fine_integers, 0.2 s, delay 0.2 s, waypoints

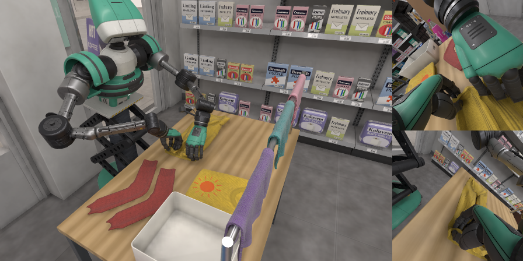R 442 -155 16, 1 0 -100, 4 100 0, 5, tips 16 41 122, 21 58 124, 4 65 124, -12 60 122, -28 62 109. L 563 -155 18, -1 0 -100, -9 100 0, 2, tips 16 -41 122, 21 -58 124, 4 -60 124, -12 -57 121, -27 -59 109. Base. Camera 951 -848 666, -39 74 -55, 89 46 -2
44155,-15498,1606,625,31319,58,507,1647,4129,12182,2090,5817,12368,390,6455,12425,-1246,5990,12169,-2770,6201,10933,56328,-15495,1755,1411,-31314,-65,240,1613,-4138,12173,2108,-5797,12402,388,-5959,12439,-1221,-5694,12141,-2717,-5874,10906,0,0,0

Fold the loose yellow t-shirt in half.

44155,-15498,1806,728,31344,-10,0,1647,4452,12094,2090,5591,12393,390,6196,12421,-1246,5855,12168,-2765,6069,10933,56328,-15495,2155,1452,-31311,-84,0,1610,-4554,12134,2017,-5344,12352,387,-5645,12400,-1286,-5395,12141,-2724,-5594,10907,-16,-1,0
